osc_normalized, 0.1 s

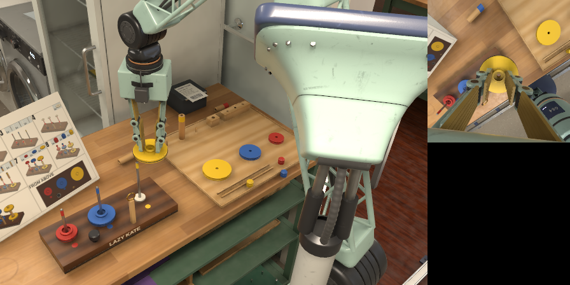R 626 82 226, 0 0 -100, -70 -72 0, 32. Base. Camera -236 603 1012, 59 -52 -62, -64 -77 4

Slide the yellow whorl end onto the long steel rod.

[0.001, 0.060, -0.004, 0.000, 0.000, 0.000, 0.74, 0.000, 0.000, 0.000]
